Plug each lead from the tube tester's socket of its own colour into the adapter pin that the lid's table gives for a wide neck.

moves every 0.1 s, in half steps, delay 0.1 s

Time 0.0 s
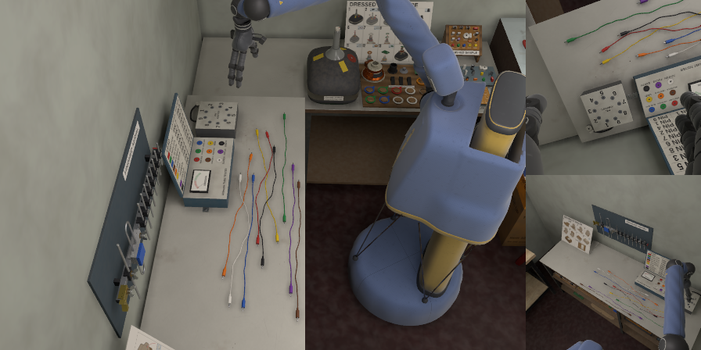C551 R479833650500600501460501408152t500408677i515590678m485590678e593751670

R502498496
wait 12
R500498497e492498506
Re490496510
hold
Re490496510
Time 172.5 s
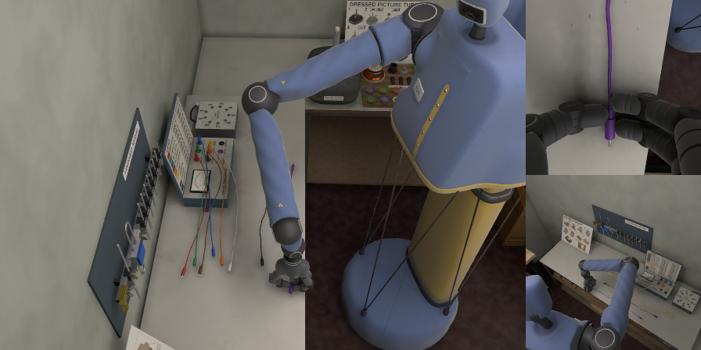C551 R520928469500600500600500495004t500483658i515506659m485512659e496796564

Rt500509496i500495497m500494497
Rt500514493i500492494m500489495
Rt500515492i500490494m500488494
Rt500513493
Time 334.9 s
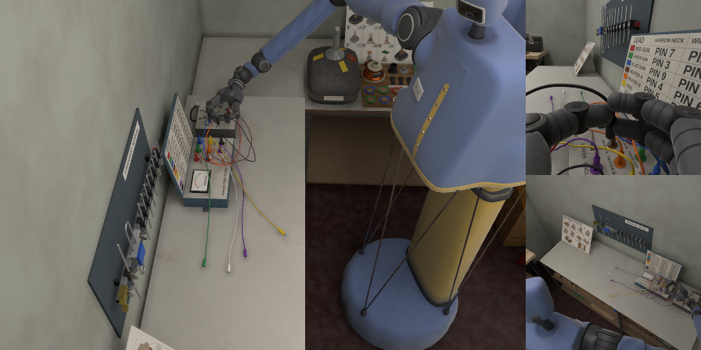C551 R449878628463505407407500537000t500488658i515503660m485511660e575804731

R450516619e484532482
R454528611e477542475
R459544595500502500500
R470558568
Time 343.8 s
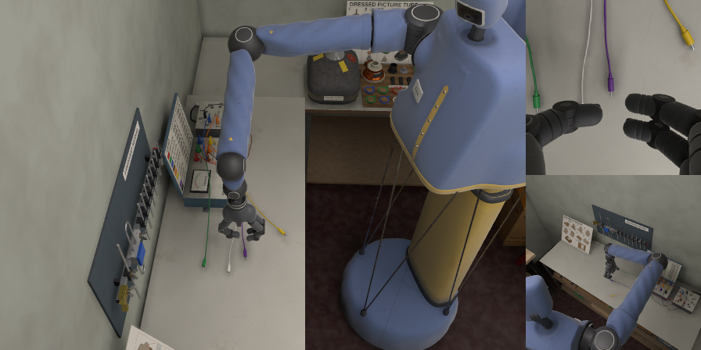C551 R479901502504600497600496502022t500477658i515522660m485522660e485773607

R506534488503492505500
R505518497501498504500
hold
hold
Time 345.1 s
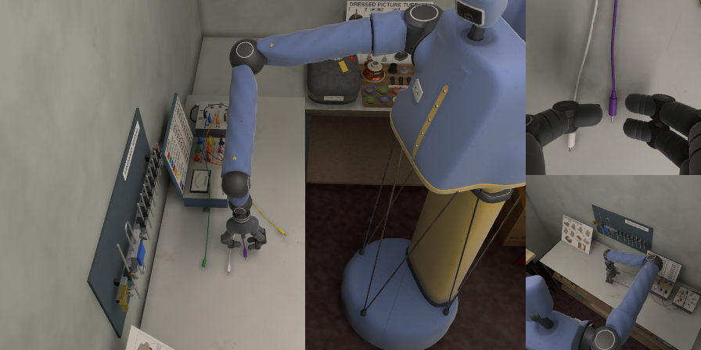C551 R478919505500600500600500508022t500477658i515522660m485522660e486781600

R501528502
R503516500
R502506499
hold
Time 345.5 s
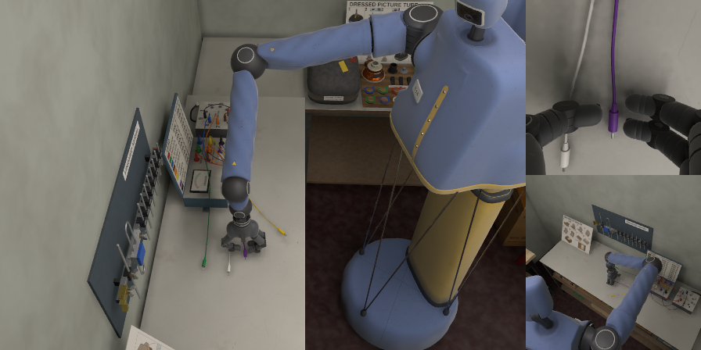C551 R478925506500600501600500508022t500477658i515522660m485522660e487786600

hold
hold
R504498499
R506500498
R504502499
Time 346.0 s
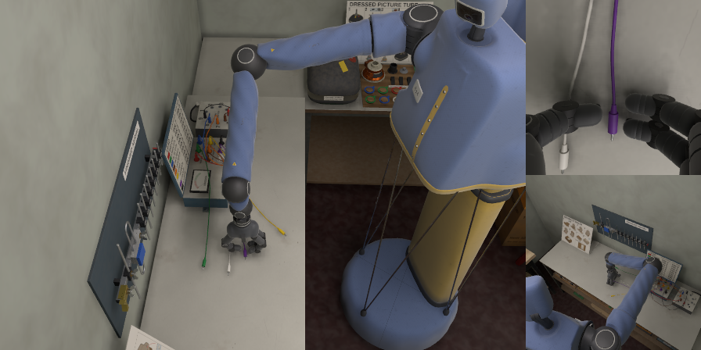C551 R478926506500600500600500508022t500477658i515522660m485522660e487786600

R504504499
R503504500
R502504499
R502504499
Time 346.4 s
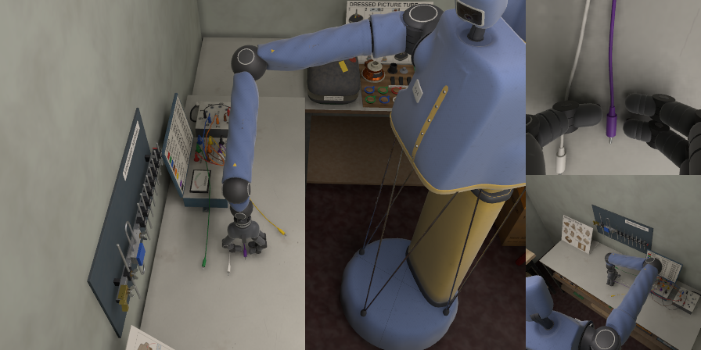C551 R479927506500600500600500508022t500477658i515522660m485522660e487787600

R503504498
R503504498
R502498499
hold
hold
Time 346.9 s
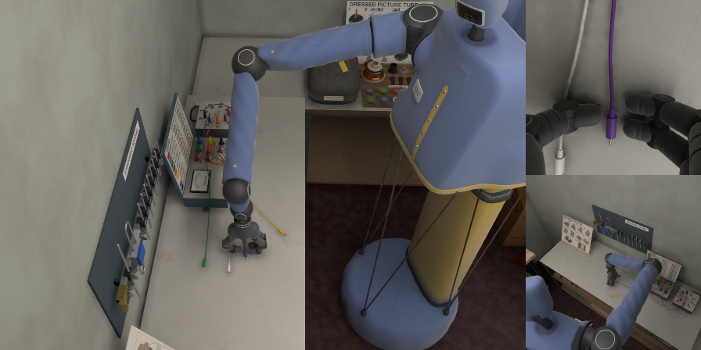C551 R479928506500600500600500508022t500477658i515521660m485522660e487788600

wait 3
R503500498
R503502498t500503500i500496500m500496500
R502504499t500504500
Ri500496500m500496500
R503502500t500503501i500496501m500496501
Rt500503501i500496501m500496501
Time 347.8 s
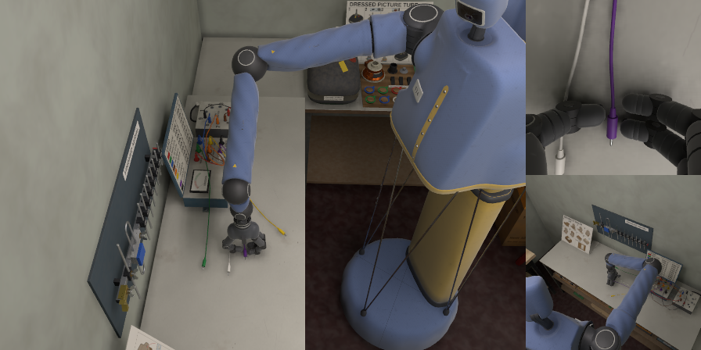C551 R479928506500600500600500508015t500480658i515518659m485518659e487788599

Ri500496501m500496501
Rt500503500i500495500m500495500
Rt500503500i500495500m500495500
Rt500504500i500495500m500495500
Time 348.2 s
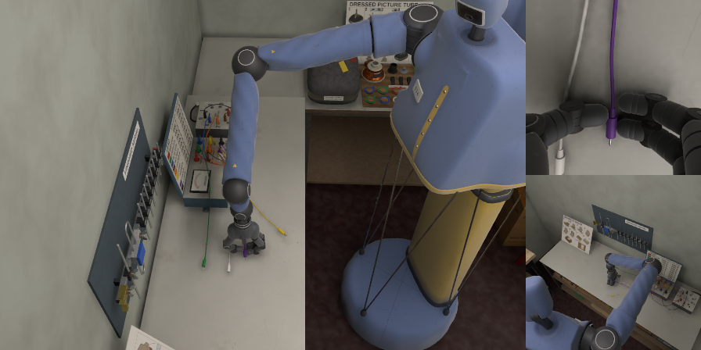C551 R479928506500600500600500508008t500483658i515513660m485514660e487788600

Rt500498500i500496500m500501500
Ri500495500
R502504499500500500500t500498500i500495500
hold
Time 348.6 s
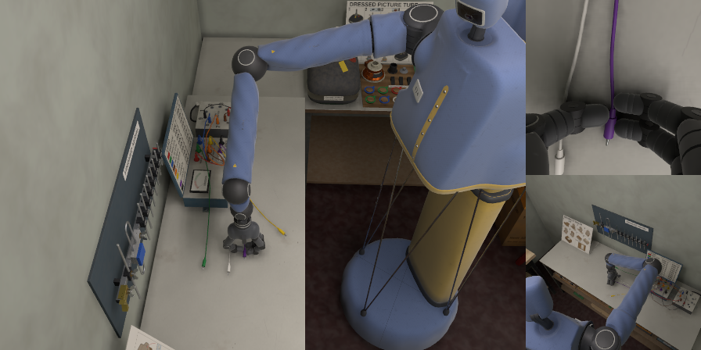C551 R479928506500600500600500508005t500483658i515509660m485512659e487788600

Ri500496501m500501501
Rt500503500i500499500m500499500
Rt500509496i500495497m500494497
Rt500514493i500492494m500489495
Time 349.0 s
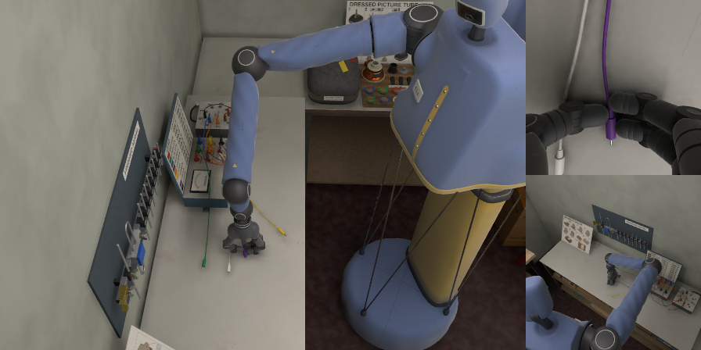C551 R479928506500600500600500508003t500483658i515505659m485513659e487788600

Rt500514492i500490494m500488494
hold
R503500500500500500500t500512493
hold
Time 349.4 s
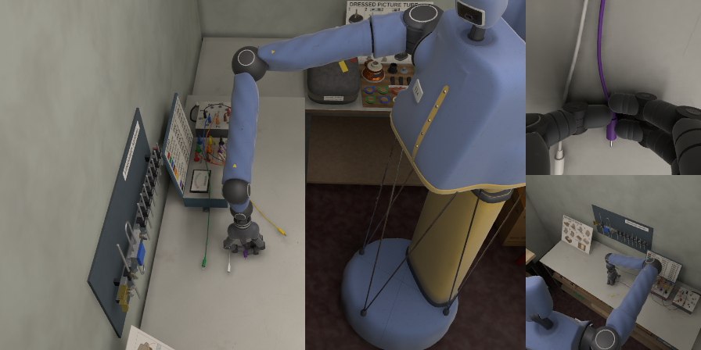C551 R479928506500600500600500508000t500487657i515504658m485512659e487788600

R502496499m500488495
R502488499
R502480499t500512494i500491495m500489495
R503474500t500509496i500494497m500492497
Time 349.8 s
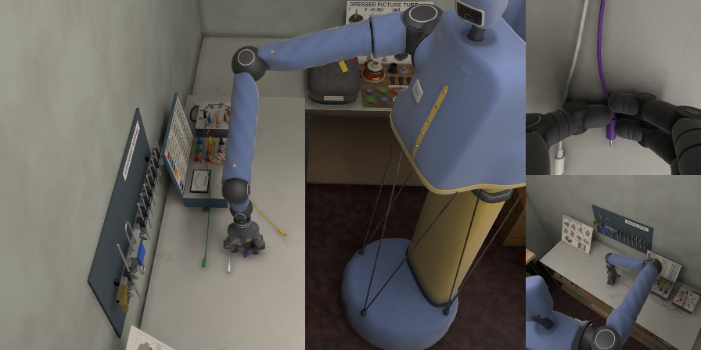C551 R479928506500600500600500508000t500487657i515504659m485512659e487788600

R503472500t500506498i500496498m500494498
R503472500
R502482499t500506497m500493497
R502492499
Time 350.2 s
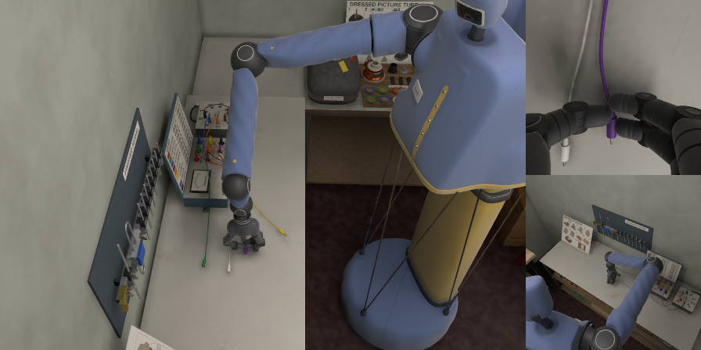C551 R479922506500600500600500508000t500487658i515504660m485513661e486784601

hold
hold
hold
R501478502t500509495i500493497m500491496
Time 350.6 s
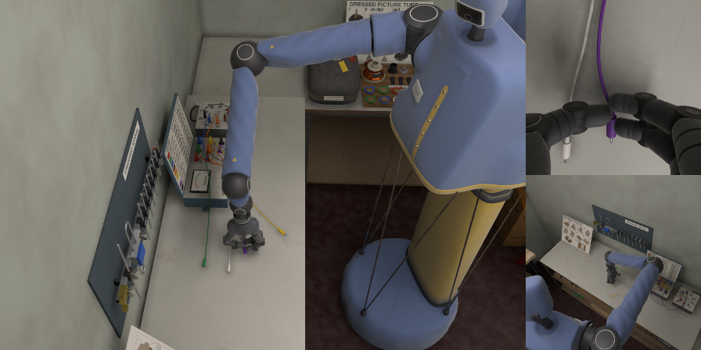C551 R479922506500600500600500508000t500486659i515504660m485512660e486784601

R501458504499504498500i500493496
R496440512491518491500
R495432523484532482500t500510494i500493496
R489426540480546472500t500511494i500492496m500490495e505494614
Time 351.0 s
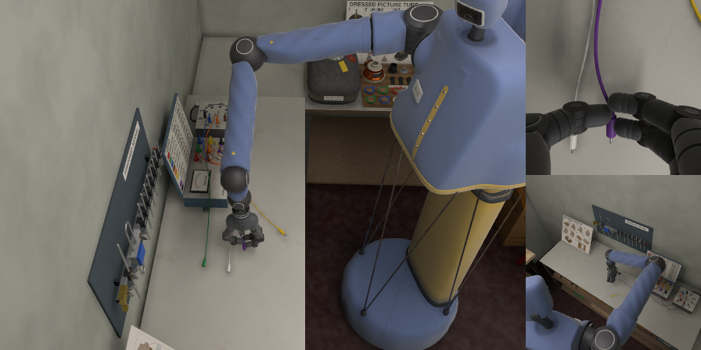C551 R478915507503600497600498503000t500486659i515504660m485512660e486781607

R488424545477552467500t500513492i500490494m500488494
R486426546477556465500t500515491i500489493m500487493
R488430545479558463500t500517489i500487492m500485492
R486436546481558462500t500519488i500486491m500484491
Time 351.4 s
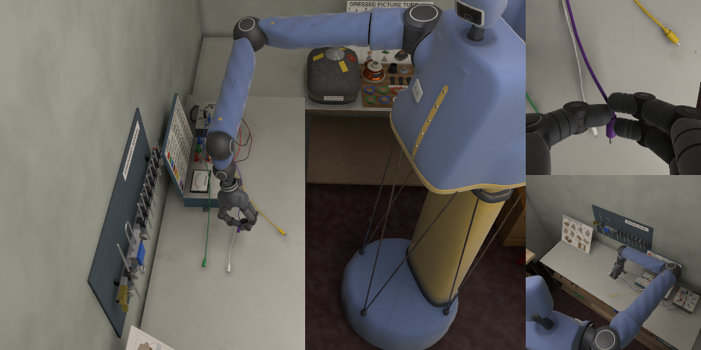C551 R476899515519596478592475470000t500487659i515503660m485511660e488780633

R487442551481558459500t500520485i500484489m500482489
R486450556483558458500e548532616
R485456562483556458500t500520485e554534614
R484462563483556458500e561540611
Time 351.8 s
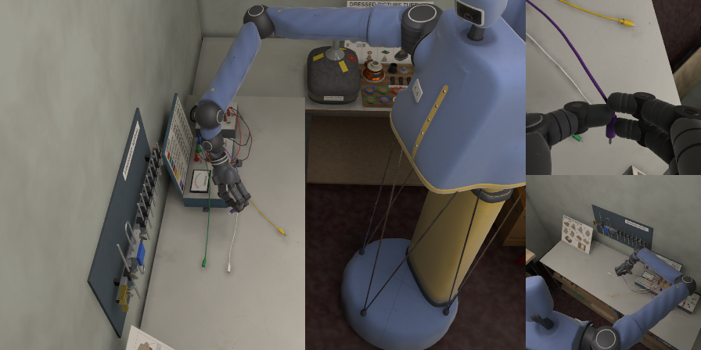C551 R473887526530585456561447441000t500487659i515503660m485511660e497786658

R486472566483556456500e568546606
R485478569483556456500e572544601
R485484569483556456500e577544598
R484490570483554456500e579542591
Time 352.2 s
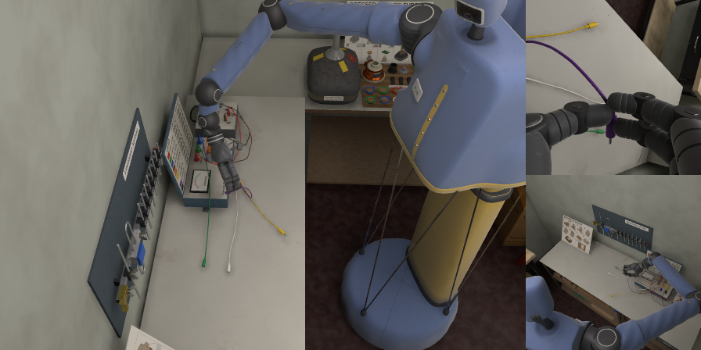C551 R469880539531569434515428432000t500487659i515503660m485511660e510794681

R485494572482554454500
R484496575482554454500
R486498576482554454500
R486498576482552454500
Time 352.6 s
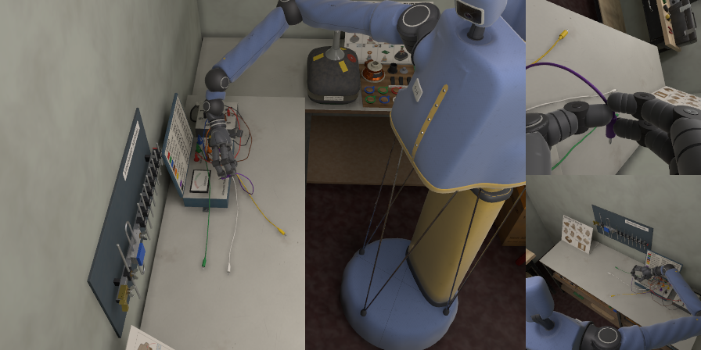C551 R465878554521551417465424445000t500487659i515503660m485511660e528802699

R486498576480552455500e587518568
R486498576479550456500e585506565
R484498578478548459500e580504558
R483498580478548459500e581506553
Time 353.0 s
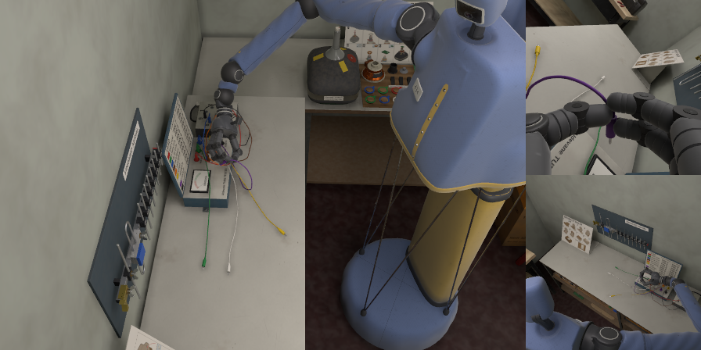C551 R461877570502536407426438475000t500487659i515503660m485511660e546805714

R483498583477548460500e578502548
R482500589475546461500
R479502595472546464500
R477502602470544465500
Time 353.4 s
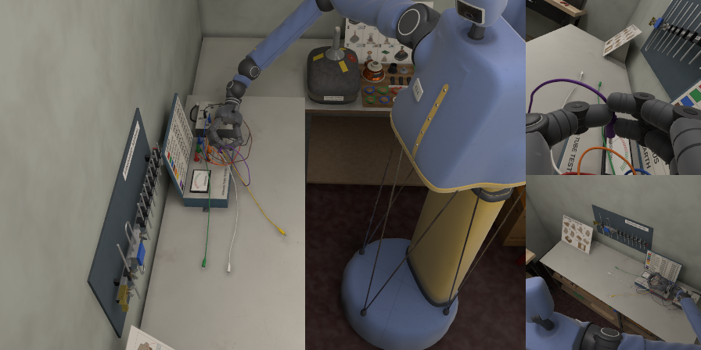C551 R456877588478524405408462511000t500487659i515503660m485511660e562804724

R478504607471542466500
R475506613472538471500
R473506617474532477500e536496516
R472508620477524482500e525496511
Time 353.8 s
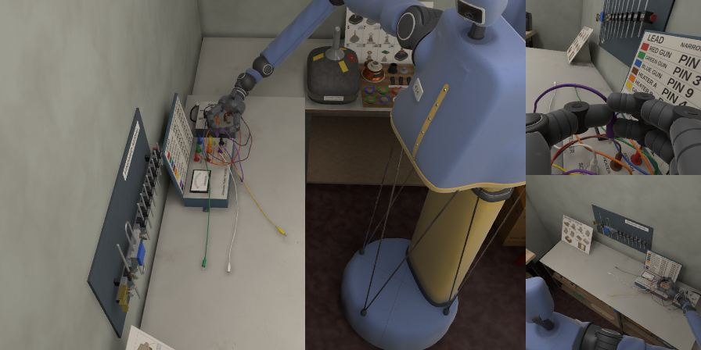C551 R450877611456514411410490543000t500487659i515503660m485511660e574802731

R469508622484518487500e519502506
R469510622490510493500e512504504
R469508625e504508499
R469510625498502501500e498520494
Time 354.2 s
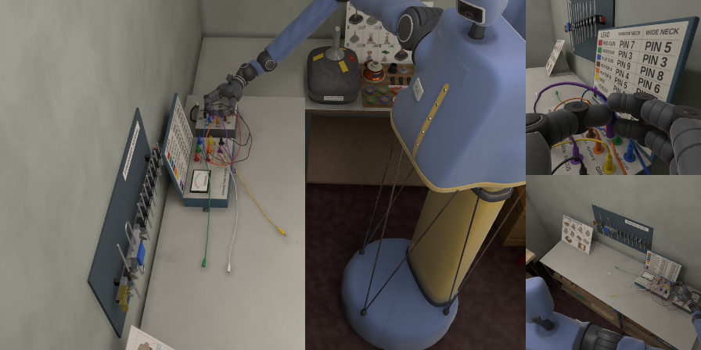C551 R443879638446509416416506555000t500487659i515503660m485511660e578800733

R469516622e497528490
R472530608e494548482
R473546590e496572473
R481560560e498588467
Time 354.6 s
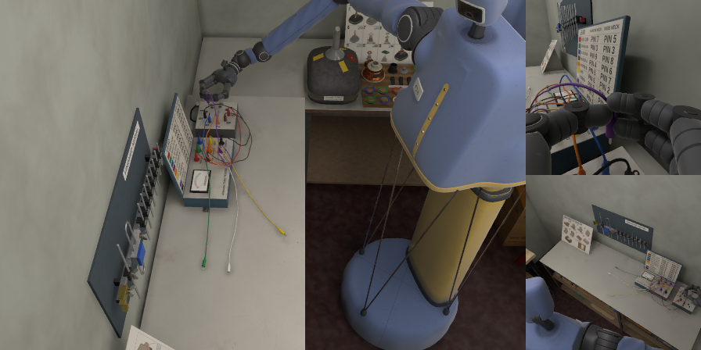C551 R436883664446508416417506555000t500487659i515503660m485511660e578803732

R488562531e499584464
R494550512e497566468
R498534504
R501516502t500520486i500485490m500482490
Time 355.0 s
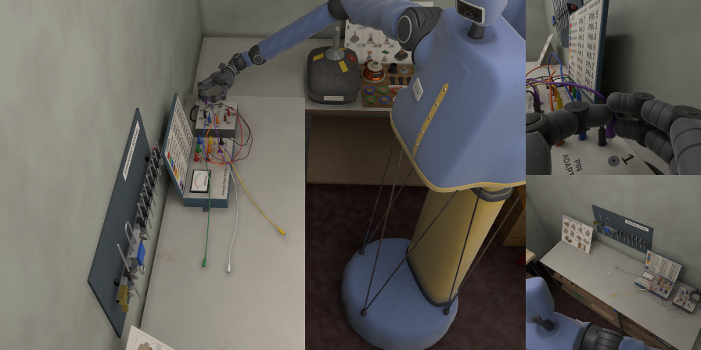C551 R433896673446507416417506555000t500487659i515503660m485511660e578818726

Rt500517489i500487492m500485492
R502496499t500513492i500490494m500488494
Rt500510494i500493496m500490496
hold
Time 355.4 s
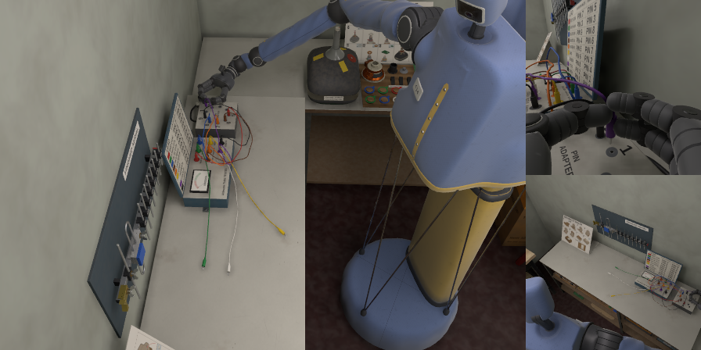C551 R432899673445508417417506555000t500487659i515503660m485511660e578820725

R503500500501500502500m500490495
R503504500502500506500
R506508501501500509500
R506508501500500507500
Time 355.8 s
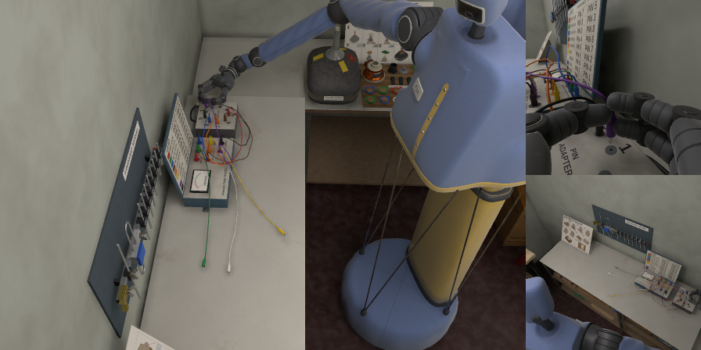C551 R432900673445507417417504555000t500487659i515503660m485511661e577821724

R504506499502500506500
R502504496
R500504493
R497506492
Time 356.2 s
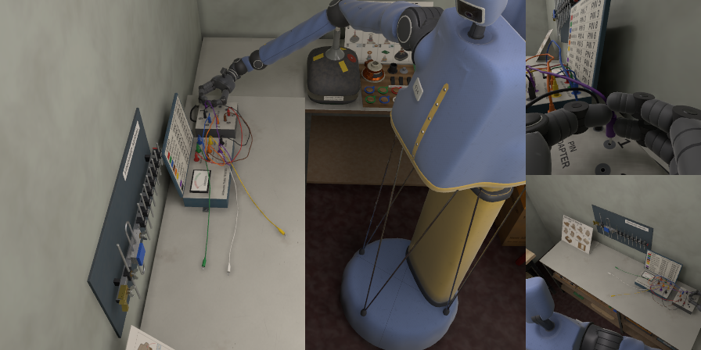C551 R433902673445506417417500555000t500487659i515503660m485511661e577823723

R499506496
R503506498
R504504499
R504504499t500513492i500491494m500489494
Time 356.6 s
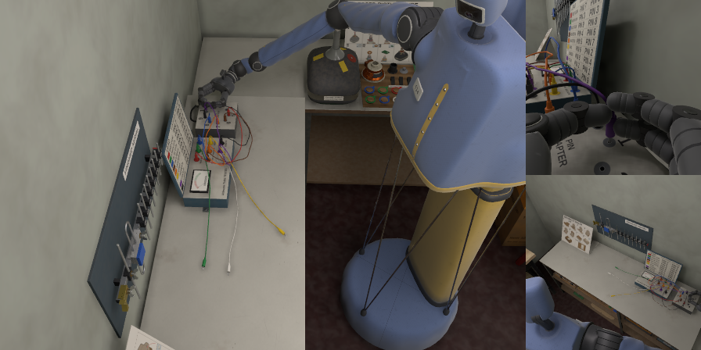C551 R432904673445506417417500555000t500487660i515503660m485511661e576825722

R502504499t500515490i500489493m500487493
R502506499t500517489i500488492m500485492
R502508499t500519487i500486491m500484491
R504508499t500520486i500485490m500482490
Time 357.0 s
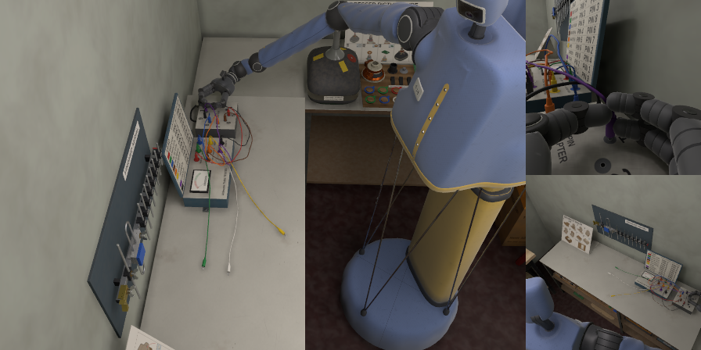C551 R432905673445506417417500555000t500487660i515502660m485511661e576826721

R504510499t500521485i500484489m500482489
R504512499
R504516499
R504514499
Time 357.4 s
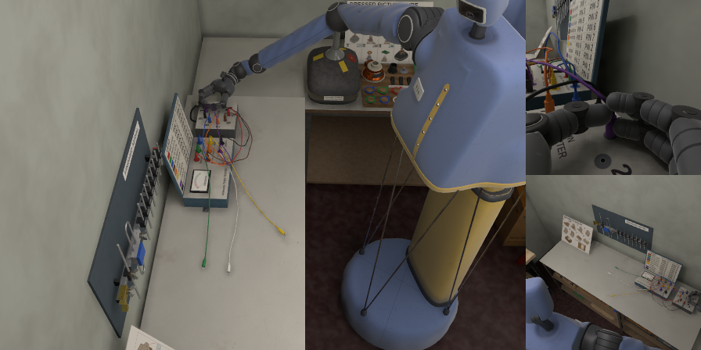C551 R432906673445506417417500555000t500487660i515502660m485511661e575827720

R504514499
hold
hold
R504508499t500520486i500486490m500483490
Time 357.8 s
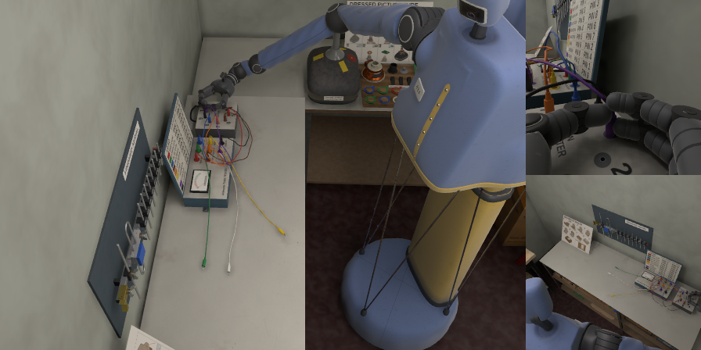C551 R432907673445506417417499555000t500487660i515502660m485511661e575828720

R504504499t500511492i500497495m500492494
R504502499t500497498i500512498m500505498
R507502503t500490499i500519500m500511500
R515494514t500489500i500520501m500512501
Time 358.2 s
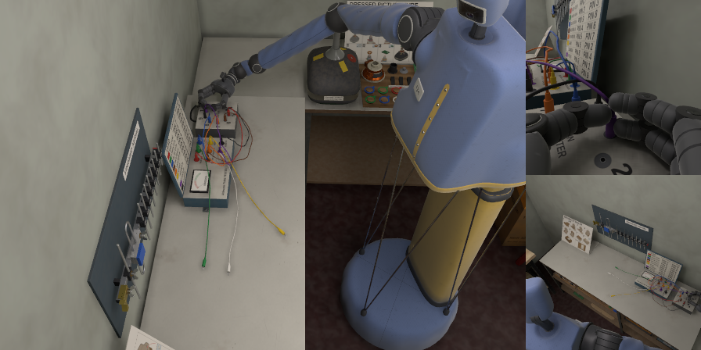C551 R432907673445506417417500555002t500485659i515507658m485512659e575827720

R526478523500500503500t500491500i500512501m500508501
R549454514503496505500t500497500i500504500m500503500
R567436494507492510500
R576432456512488516500t500501500
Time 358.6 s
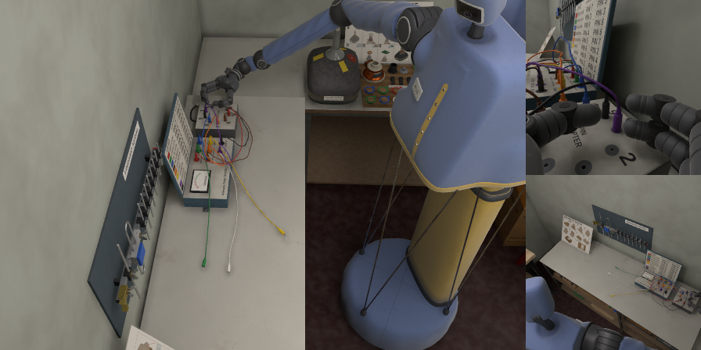C551 R439902676446506416416497554024t500476658i515522660m485522660e580823725

R577442421516484523500e515430536
R569454400520478528500e496432525
R564466393522472531500e483444514
R560474391522468534500e475456506
